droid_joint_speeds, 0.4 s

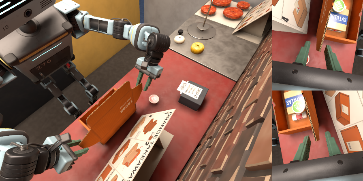R joints 128 23 -77 43 -70 93 -66, 687 -183 978, 0 50 -87, 100 0 0, 35. L joints 122 21 -58 44 -86 99 -63, 685 174 982, 0 -50 -87, -100 -1 0, 35. Torso joints 317. Base. Camera 942 -113 1543, -39 38 -84, 75 66 -5

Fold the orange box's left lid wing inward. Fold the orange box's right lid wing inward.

[-0.02, -0.02, -0.01, -0.01, -0.01, -0.01, -0.02, 0.68, -0.03, 0.00, -0.01, 0.03, 0.00, -0.03, 0.01, 0.68, 0.000, 0.000, 0.000, 0.000]
